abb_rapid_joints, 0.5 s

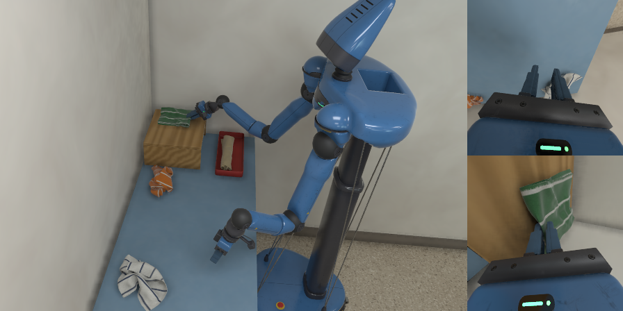R joints 33 23 86 22 -59 57, 668 -517 1013, 80 -14 -58, 59 1 81, 11. L joints 37 9 116 12 -108 -51, 458 441 983, 34 0 -94, 32 94 12, 28. Torso joints 728. Base. Camera 471 1508 2245, -3 -81 -59, -100 -3 9
T_ROB_R: MoveAbsJ [33.5,23.4,85.7,22.3,-59.0,57.4], vmax, fine, tool0;
T_ROB_R: g_MoveTo 10.8;
T_ROB_L: MoveAbsJ [36.7,9.3,115.8,12.3,-108.3,-50.9], vmax, fine, tool0;
T_ROB_L: g_MoveTo 28.3;
Set_torso [728.2];
Set_base [0.0,0.0,0.0];

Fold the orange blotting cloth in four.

T_ROB_R: MoveAbsJ [33.2,24.0,86.2,21.9,-60.0,58.2], vmax, fine, tool0;
T_ROB_R: g_MoveTo 33.8;
Set_base [0.0,0.1,0.0];
